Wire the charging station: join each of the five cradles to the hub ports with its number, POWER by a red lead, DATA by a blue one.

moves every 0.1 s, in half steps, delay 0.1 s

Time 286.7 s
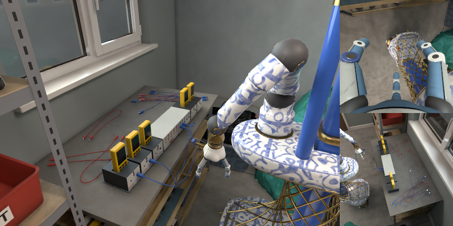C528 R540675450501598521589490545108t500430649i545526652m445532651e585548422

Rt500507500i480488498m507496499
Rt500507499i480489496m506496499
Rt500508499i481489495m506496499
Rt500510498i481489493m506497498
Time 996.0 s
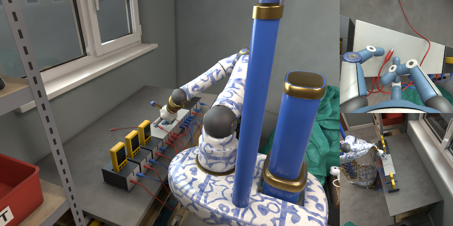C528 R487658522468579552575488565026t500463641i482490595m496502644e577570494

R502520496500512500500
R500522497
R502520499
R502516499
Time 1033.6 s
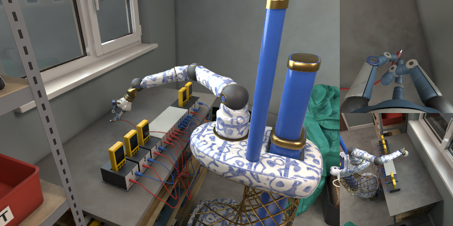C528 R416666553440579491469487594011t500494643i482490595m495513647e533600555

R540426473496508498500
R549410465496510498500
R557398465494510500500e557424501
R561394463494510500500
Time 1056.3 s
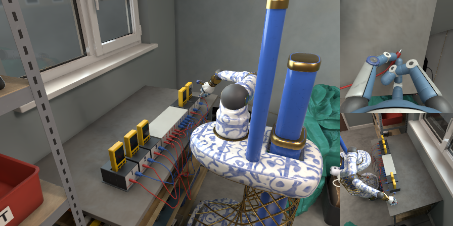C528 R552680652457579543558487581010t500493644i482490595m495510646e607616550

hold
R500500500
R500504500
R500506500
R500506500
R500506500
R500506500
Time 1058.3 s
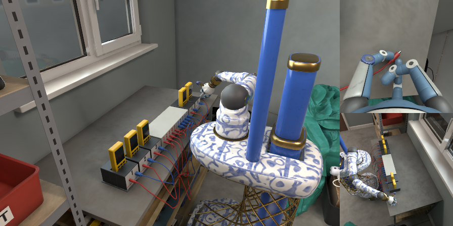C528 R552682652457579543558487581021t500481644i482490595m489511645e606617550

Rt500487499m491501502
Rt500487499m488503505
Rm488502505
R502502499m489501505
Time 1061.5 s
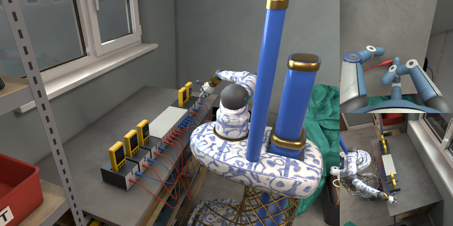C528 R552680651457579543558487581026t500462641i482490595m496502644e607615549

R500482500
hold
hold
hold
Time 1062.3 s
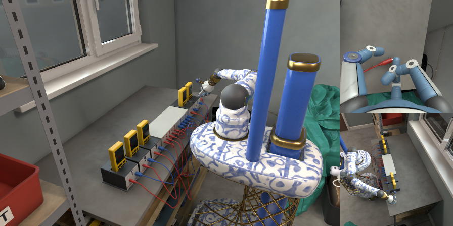C528 R553677651463579548567487573026t500462641i482490595m496502644e610610548

R504498486499534498500
R505498485499534498500
R507500486500534500500
R505500488500534500500e493474504
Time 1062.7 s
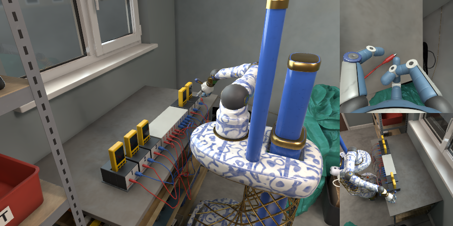C528 R555677648477579557583486554026t500462641i482490595m496502644e610599548

R504498489499534498500
R505500488499536498500
R505498488500536500500
R505498488500534500500
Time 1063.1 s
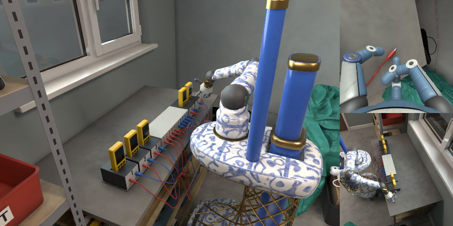C528 R557677645493579561594485531026t500462641i482490595m496502644e608596549

R504498489500530500500
R503502492499526498500
R502510493499520498500e487510509
R502518496500514500500e492518507
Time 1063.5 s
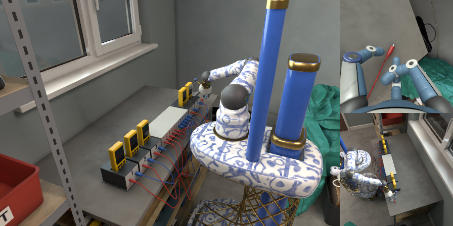C528 R558677643505579561598485512026t500462641i482490595m496502644e605596551

R500522497e494516505
R500522497e494512505
R500516500e497510503
R500510500e497508503
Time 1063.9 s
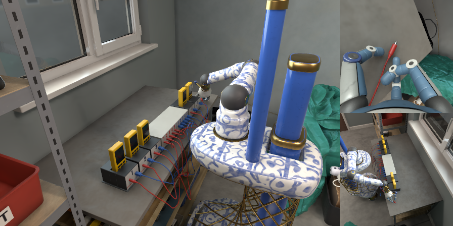C528 R558682643506579561598485509026t500462641i482490595m496502644e605599551

R500506500e498504501
Re498502501
Rt500502498
hold
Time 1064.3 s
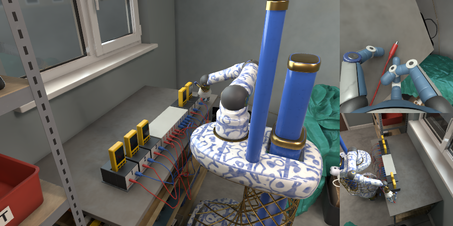C528 R558682643506579561598485509026t500463641i482490595m496502644e604599551

hold
hold
R500500503500502500500
hold
hold
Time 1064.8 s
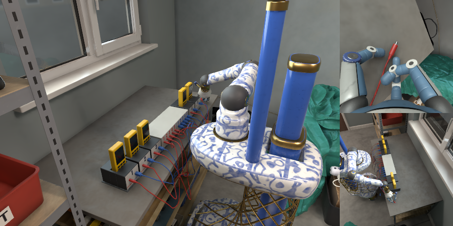C528 R558683644507579561599485508025t500464639i482490595m496502644e604600552

hold
Rt500496502
Rt500495502
hold
Rt500497500
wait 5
Rt500512499
Rt500515499
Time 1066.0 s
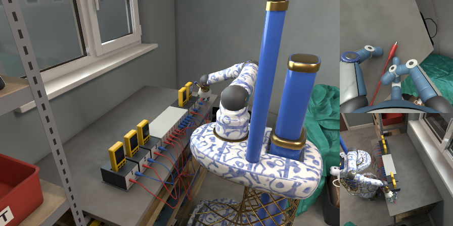C528 R558683643507579561599485508026t500462640i482490595m496502644e604600552

hold
hold
Rt500501500
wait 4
Rt500514502
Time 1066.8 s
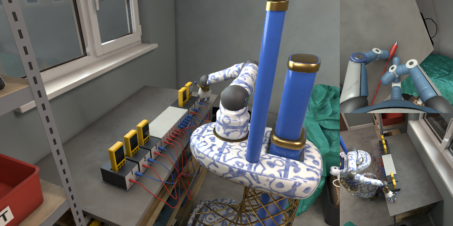C528 R558683644507579561599485508018t500475639i482490595m496502644e604600552

Rt500513503
Rt500514501
Rt500517497
Rt500520493m500497499
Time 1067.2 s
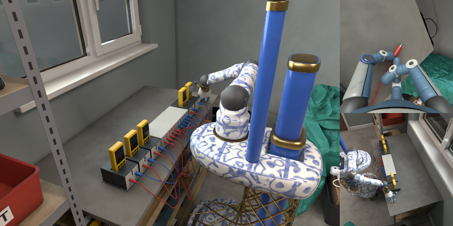C528 R558682643507579561599485508010t500489643i482490595m496505645e604600552

Rt500523488m501494498
Rt500523485m502487496
Rt500519487m504481493
Rt500514490m508478491
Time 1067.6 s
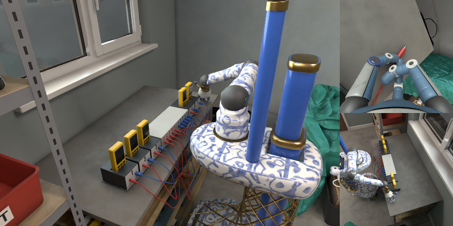C528 R558683644507579561599485508008t500498642i482490595m496512646e604600552

Rt500508494m509478490
hold
hold
hold
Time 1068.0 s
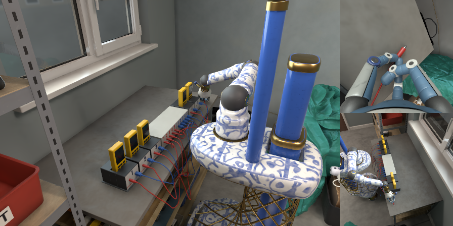C528 R558682644507579561599485508007t500496643i482490595m497509645e604599552

hold
R503480500
R506462500
R508460501
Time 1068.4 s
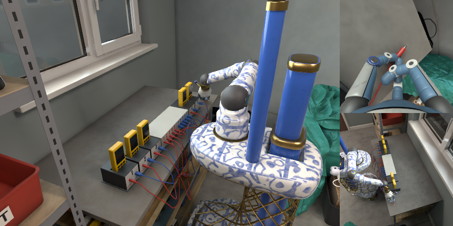C528 R558678644507579561599485508007t500495643i482490595m497509645e605597551

R508470501
R504484502
hold
hold
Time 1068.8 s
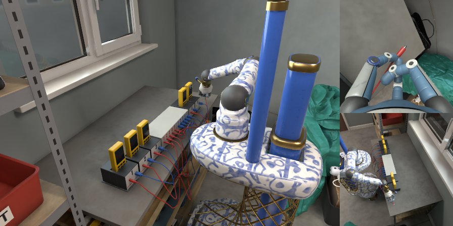C528 R559675644507579561599485508007t500495643i482490595m497509645e605594550

hold
hold
hold
hold
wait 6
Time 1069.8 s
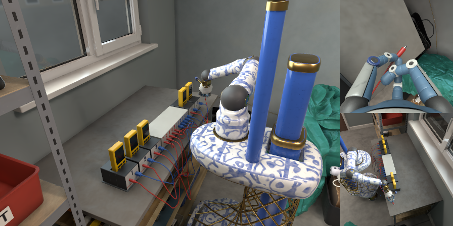C528 R559675644507579561599485508007t500495643i482490595m497509645e605594550

hold
hold
hold
hold
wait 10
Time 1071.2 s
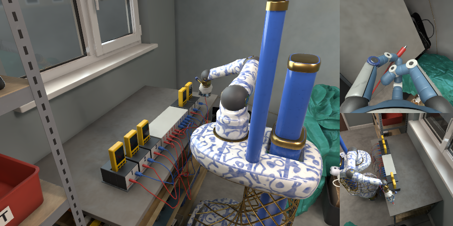C528 R559675644507579561599485508007t500495643i482490595m497509645e605594550

hold
hold
hold
hold
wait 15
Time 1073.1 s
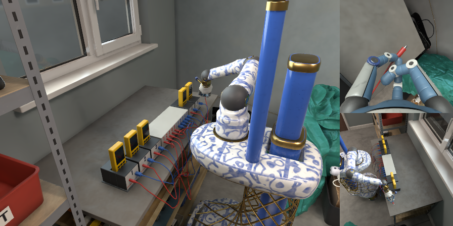C528 R559675644507579561599485508007t500495643i482490595m497509645e605594550

hold
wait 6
R508494493500490506500
R515488487498476513500e549500471
R524480479495464522500e570500453
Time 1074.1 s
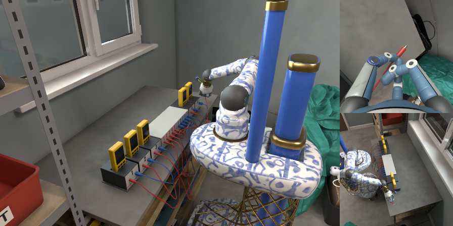C528 R561673642499580560598489516007t500495643i482490595m497509645e610593547

R528478471494456529500e577510445
R531474463490450532500e580534437
R531474450489448533500e576568435
R526474425488448532500e569582430
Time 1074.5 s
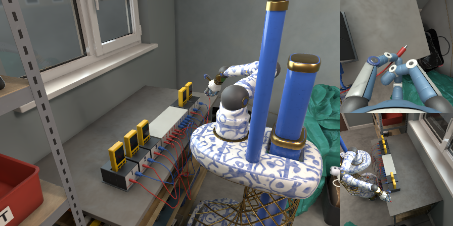C528 R566669633462580547586512549007t500495643i482490595m497509645e627600534

R519474402486448530500
R511478390485450529500
R503488390482452526500
R489502404477448525500
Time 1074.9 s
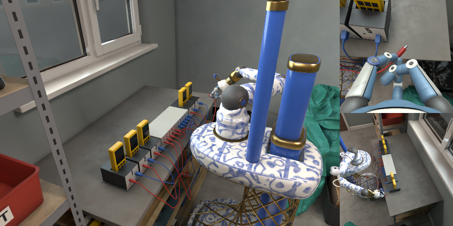C528 R567665610435573520560533573007t500495643i482490595m497509645e636613522

R476514423474446525500
R469524445473448523500
R468526459473452518500
R471524472478460514500
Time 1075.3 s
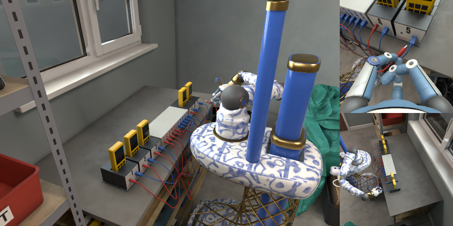C528 R562668596423561481524555580007t500495643i482490595m497509645e629622530

R476520481484472509500
R476514494490484503500
R474510507
R478506511
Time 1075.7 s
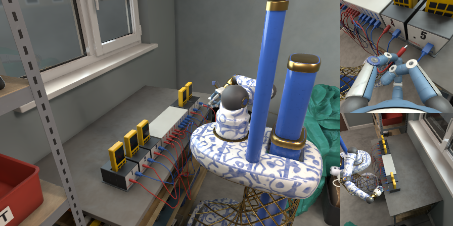C528 R556672595425556466511562578007t500495643i482490595m497509645e621625538

R484502509
hold
hold
hold
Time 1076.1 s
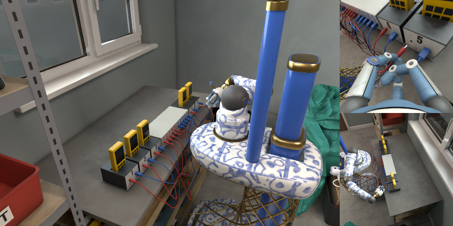C528 R554672596425556466511562578007t500495643i482490595m497509645e619625539

hold
hold
R493504504499494496500
R488510508498490494500
R487508509497492497500
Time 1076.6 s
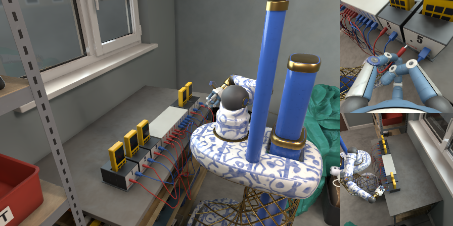C528 R553673596427557463510562578007t500495643i482490595m497509645e616624542

R490502503499496498500
R491498502
R494498502
hold
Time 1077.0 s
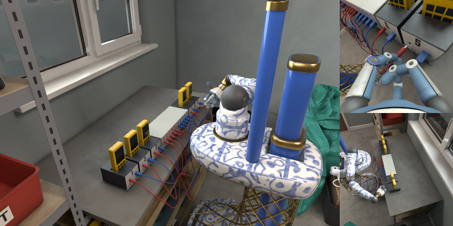C528 R551673597428558461508563577007t500495643i482490595m497509645e614624544

hold
R497500503499500498500
R495502504
R493502504500500497500
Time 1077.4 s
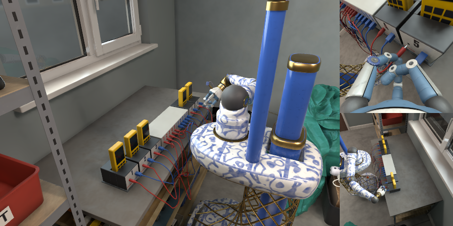C528 R551673598429558461509563577007t500495643i482490595m497509645e613624544

R493500504
R494498502
R496500501
hold
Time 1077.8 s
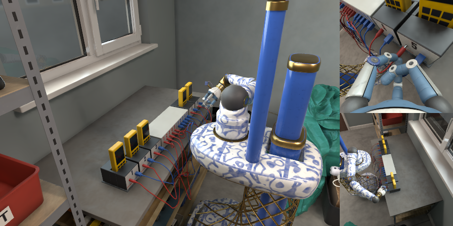C528 R550673598429559461509563577007t500495643i482490595m497508645e612624545

R498500501
hold
hold
hold
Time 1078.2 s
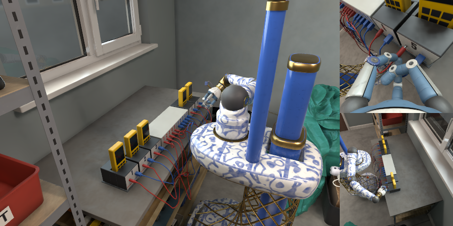C528 R550673598429559461509563577007t500495643i482490595m497508645e612624545

hold
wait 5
R496500501495510491500
R494500502491518484500
R494500502491518484500
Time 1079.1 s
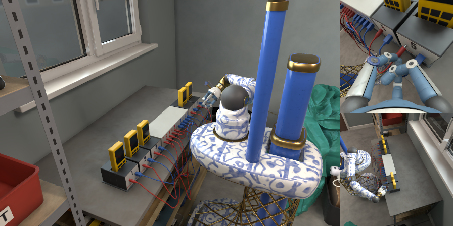C528 R549673598430561462516564575007t500495643i482490595m497508646e613622544

R491502505493516485500
R491504508495510491500
R490504506
R491504505
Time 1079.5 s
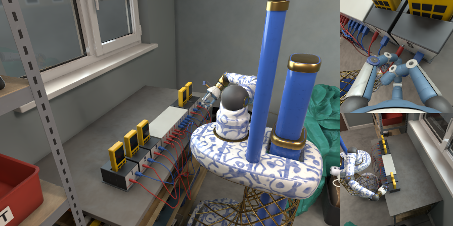C528 R548674599432565466527566570005t500497641i482490595m496506645e614621544

Rt500499500m500496499
hold
Rt500499500
hold
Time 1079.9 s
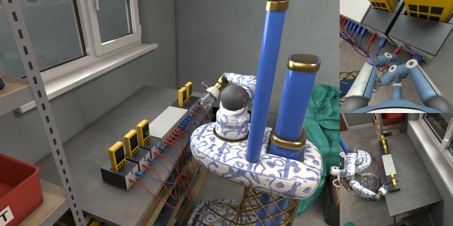C528 R548674600432565466527566570006t500496641i482490595m495506646e614621544

hold
R500496503
R502494506501502502500
R502496506505508509500t500501499
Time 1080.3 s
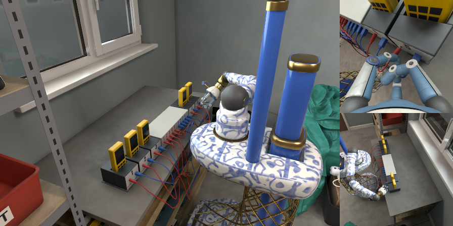C528 R548673600431565466527566570007t500495642i482490595m495506646e614620545

R501500504509514516500
R501500502511518519500
R500500503513518521500
R501502504513518521500
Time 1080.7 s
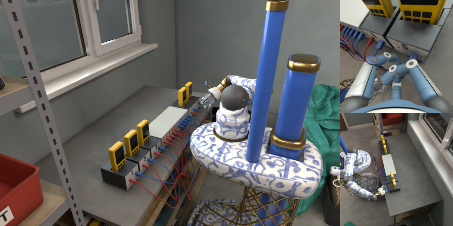C528 R548673601420557480527564572007t500495641i482490595m495506646e621626537

R501502504513518521500
R500500503513518521500
R500500503511518519500e521532460
R500502503506512513500
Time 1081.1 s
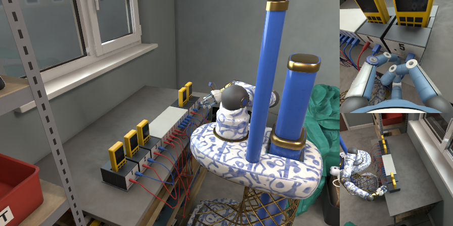C528 R547673603411545496528561574007t500495641i482490595m495506646e626634528

R500502500
R500500500
hold
hold
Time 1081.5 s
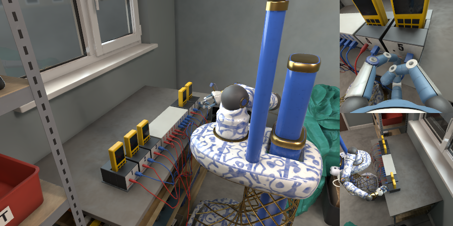C528 R547674603410543498528561574007t500495641i482490595m495506646e626635527

hold
hold
hold
hold
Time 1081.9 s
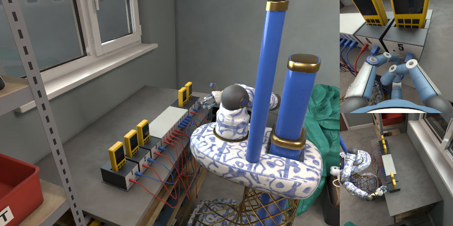C528 R547674603410543498528561574007t500495641i482490595m495506646e626635527

hold
hold
hold
hold
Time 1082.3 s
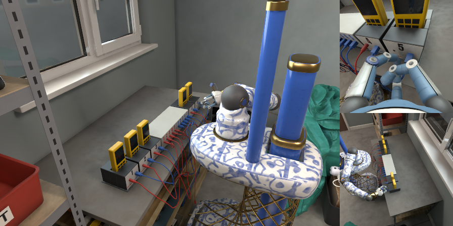C528 R547674603410543498528561574007t500495641i482490595m495506646e626635527

hold
hold
hold
hold
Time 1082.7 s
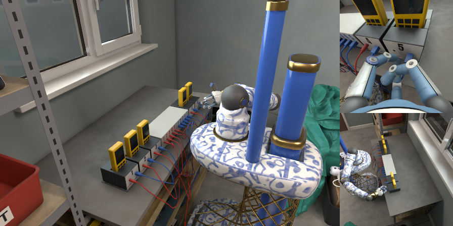C528 R547674603410543498528561574007t500495641i482490595m495506646e626635527

hold
hold
hold
hold
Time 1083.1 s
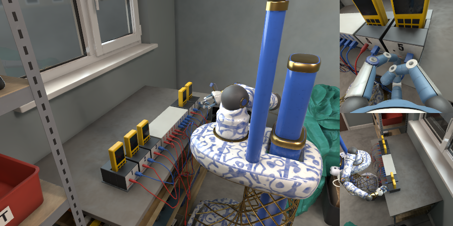C528 R547674603410543498528561574007t500495641i482490595m495506646e626635527

hold
hold
hold
hold
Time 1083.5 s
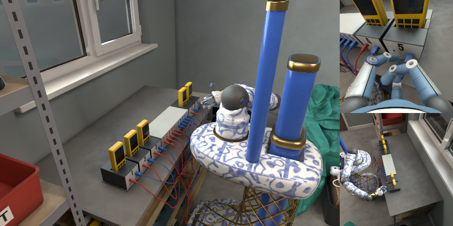C528 R547674603410543498528561574007t500495641i482490595m495506646e626635527

hold
hold
hold
hold
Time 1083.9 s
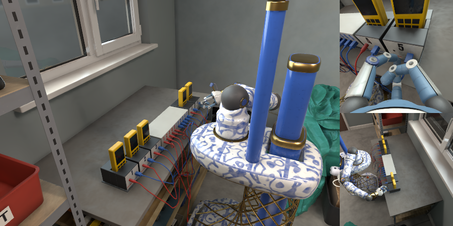C528 R547674603410543498528561574007t500495641i482490595m495506646e626635527

hold
hold
hold
hold
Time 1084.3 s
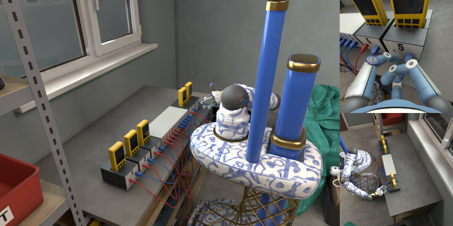C528 R547674603410543498528561574007t500495641i482490595m495506646e626635527

hold
hold
hold
hold
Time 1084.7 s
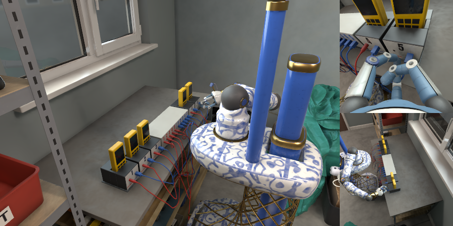C528 R547674603410543498528561574007t500495641i482490595m495506646e626635527

hold
hold
hold
hold
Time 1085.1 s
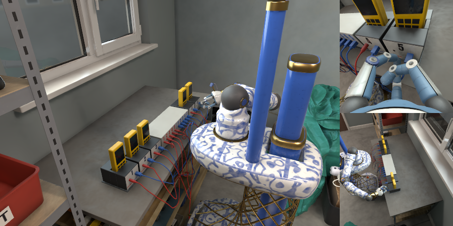C528 R547674603410543498528561574007t500495641i482490595m495506646e626635527

hold
hold
hold
hold
